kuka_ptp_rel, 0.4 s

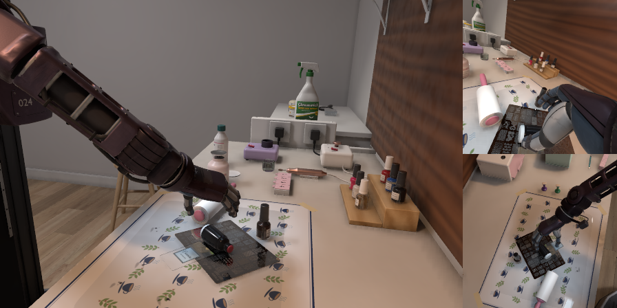R joints 106 34 -148 78 -152 -19 -73, 594 -134 833, -7 43 -90, 90 41 13, 60, tips 13 4 105, 18 76 105, 3 76 105, -10 76 102, -24 78 91. Torso joints 583. Camera 748 -698 1109, -19 94 -28, 98 21 3

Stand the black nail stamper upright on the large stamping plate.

PTP_REL {A1 -9.33, A2 -4.78, A3 1.66, A4 -13.69, A5 -4.45, A6 -8.86, A7 0.18}
GRIP(59.9)
